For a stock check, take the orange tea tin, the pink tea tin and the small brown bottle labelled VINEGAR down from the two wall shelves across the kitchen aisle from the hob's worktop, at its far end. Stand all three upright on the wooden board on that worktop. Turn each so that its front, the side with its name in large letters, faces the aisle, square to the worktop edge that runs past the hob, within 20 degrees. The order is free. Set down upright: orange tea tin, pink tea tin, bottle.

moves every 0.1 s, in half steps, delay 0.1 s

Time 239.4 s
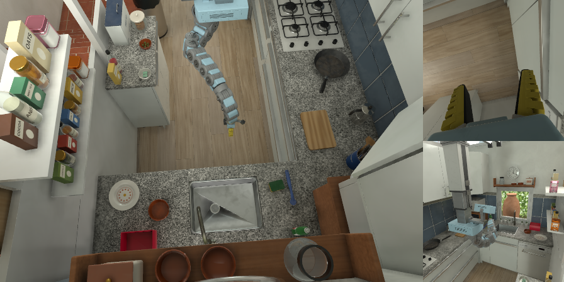C570 R514936433500600500509500400092e487849479

hold
R502498501
R500490500e500490500
R500480500e500480500
R500472500e500470500
R500464500e500462500
R500456500e500458500
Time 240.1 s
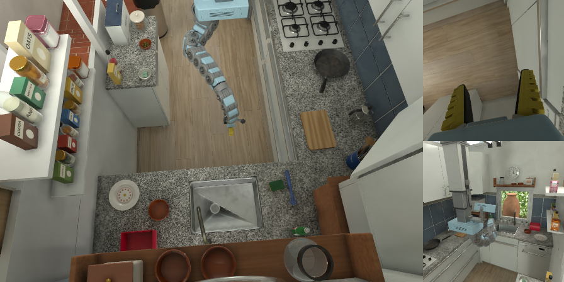C570 R514932434500600500509500400092e487845479

R500448500e498454503
R500458500e500460500
R500462500e498464499
R500462503e500462500
R500462500e500460500
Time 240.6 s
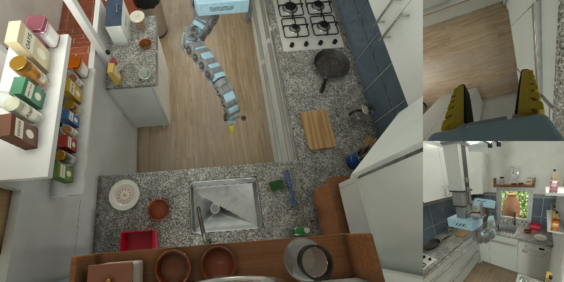C570 R514920434500600500509500400092e487834479

R498460499e500458500
R500462500e500462500
R500464500e500466500
R500468500e500468500
R500470500e500470500
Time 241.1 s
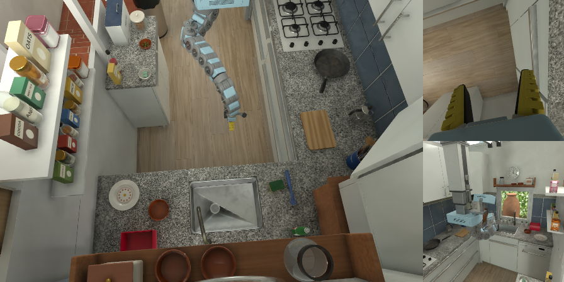C570 R514909434500600500509500400092e487823479

R500472500e500470500
R500468500e500468500
R500468500e500468500
R500466500e497468500
R500462500e500462500
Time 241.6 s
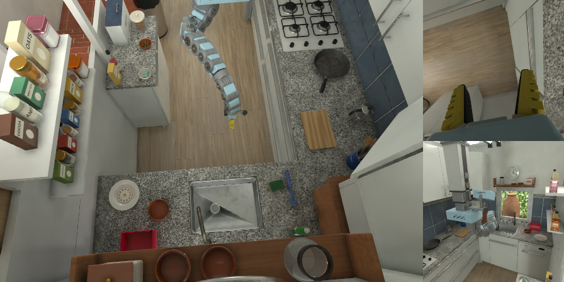C570 R514900434500600500509500400092e487814479

R500462500e500462500
R500466500e500464500
R500462500e500462500
R500464500e500464500
R500466500e500464500
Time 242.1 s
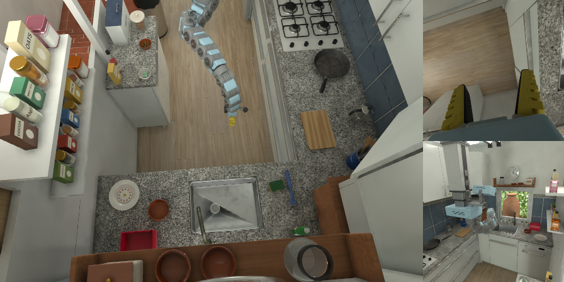C570 R514890434500600500509500400092e487804479

R500462500e500460500
R500458500e500458500
R500460500e500460500
R500468500e501464498
R500476500e504468498
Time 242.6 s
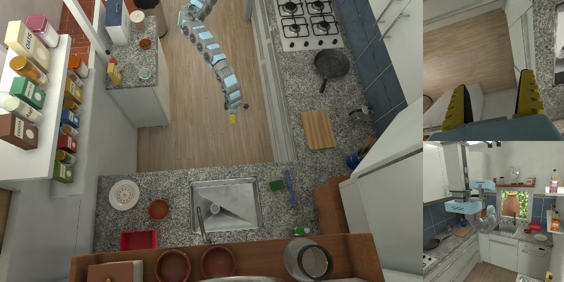C570 R514879434500600500509500400092e487793479

R500486500
hold
hold
R500496500
hold
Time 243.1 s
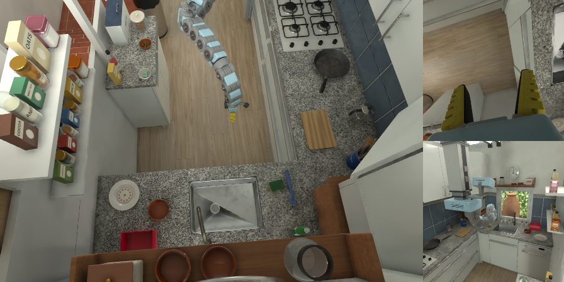C570 R514876433500600500509500400092e488789479

hold
B500501500
B500507500
R500500500 B500518500
B500530500
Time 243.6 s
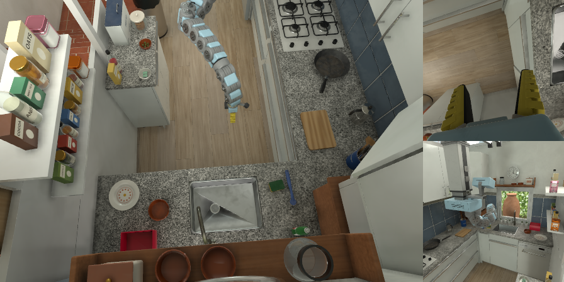C570 R515876432500600500509500400092e488789478

B500540500
B501548500
B501555500
B500561500
B500564500
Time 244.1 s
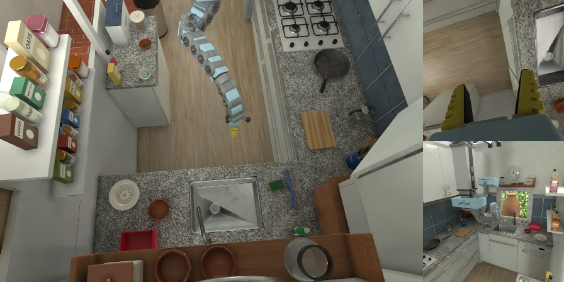C570 R517876407500600500509500400092e489789456

B500565500
B500565500
B501563500
B501558500
B500551500
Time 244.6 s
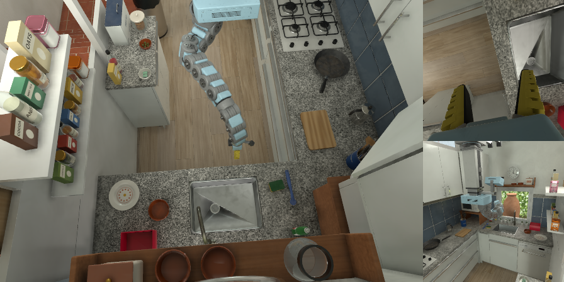C570 R520876371500600500509500400092e493789420

B500543500
B500535500
B500525500
B500513500
hold
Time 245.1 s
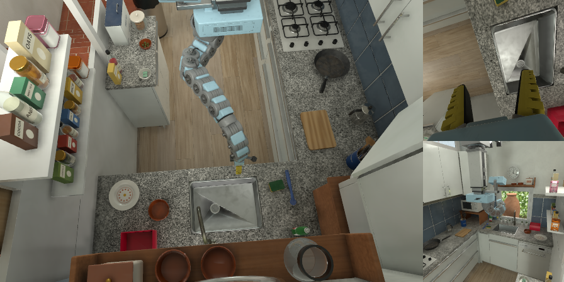C570 R522876352500600500509500400092e495789398

hold
hold
hold
hold
R496492488499498494494e479510495
R491484471499496487500e457524485
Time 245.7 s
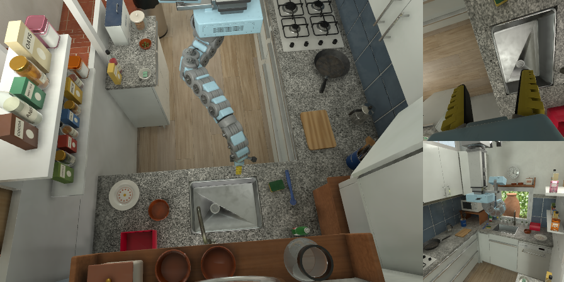C570 R522876352500600500509500400092e495789397

R481472455499494480500e441524476
R474460440497492473500e428522474
R461446434493490465500
R452436432489488460500
R442430440484490460500
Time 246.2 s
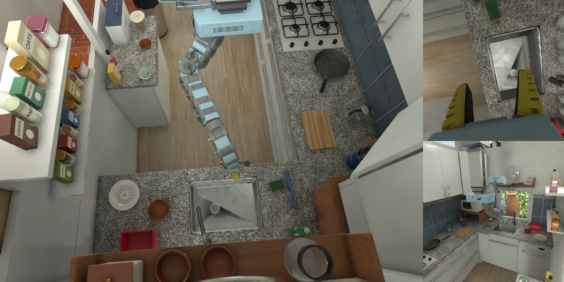C570 R516867339521598498515495401086e478795392

R438428449480492459500e398532499
R433428463477494459500e400530513
R432426472473496462500e402528524
R435430481469498464500e403518537
R437434485467502467500e413518547
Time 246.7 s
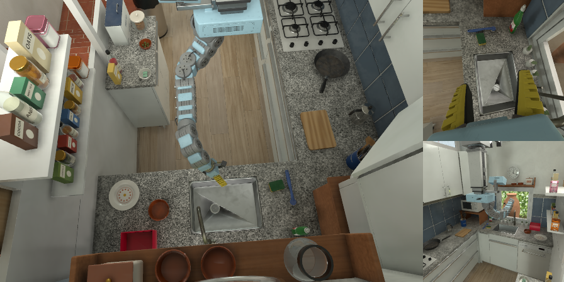C570 R499847327554582483516469406086e452803393

R438438491467502470500e428530547
R442440496466504471500
R439442496465506470500
R439444496465506470500
R439446496464508472500
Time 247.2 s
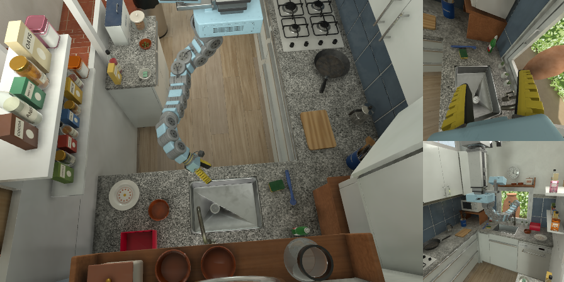C570 R481830325572556459501439420086e435814405

R438448498461510472500
R440450499461510472500
R437448500462512471500
R435450498464512472500
R437452500464512472500
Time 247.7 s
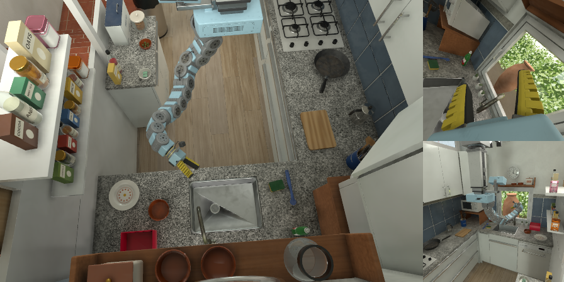C570 R464816324577519439478418447086e428830413

R435448498464516472500
R434448500464516472500
R430446499465518470500
R425444499467518470500
R422440499469520468500
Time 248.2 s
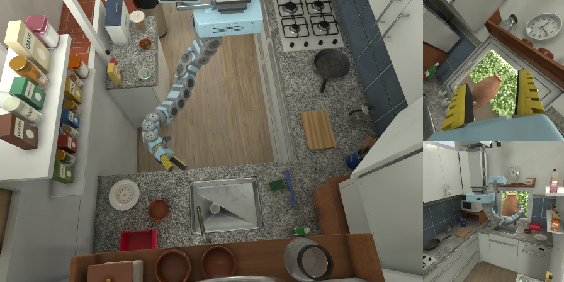C570 R445803324567478429451415480086e422839419

R419436497469522468500
R415430496471522468500
R405420492477524467500
R401412491481524467500
R399406490485524465500
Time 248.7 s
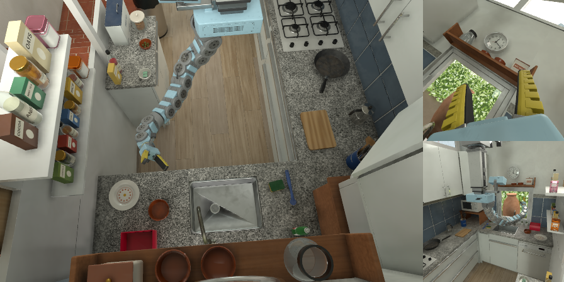C570 R422784324542443429429431513086e417840419

R401402491490524466500
R401400494495526465500
R403396498499526463500
R407400503500528461500
R412404514502530462500
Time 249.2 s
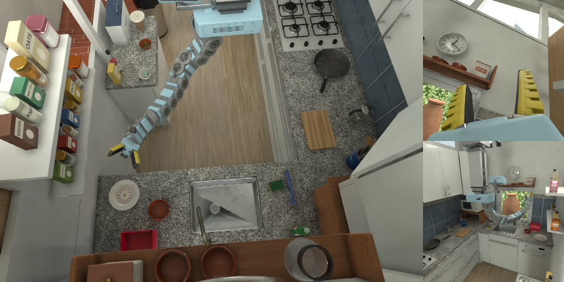C570 R394758323507430429417457535086e413828415

R418408526502530462500
R424418542499532463500
R433430553498534462500
R442442565496536463500
R448446578496538468500
